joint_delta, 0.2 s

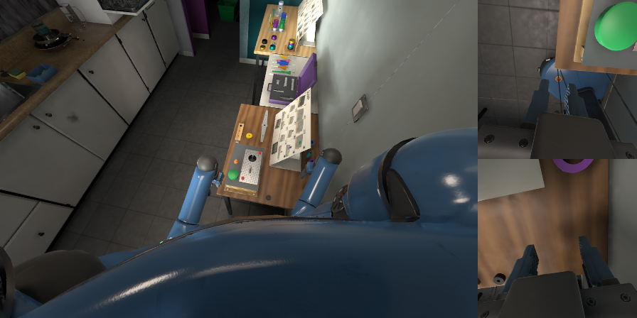R joints 44 -5 107 1 -102 -20, 315 -442 108, 1 1 -100, -42 -91 -1, 59. L joints -30 0 106 0 -106 0, 384 41 127, 0 0 -100, -50 -86 0, 24. Torso joints 799. Base. Camera 92 -14 905, 45 -10 -88, -22 -98 0

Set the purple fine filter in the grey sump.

R508560426502516494516 B500500500
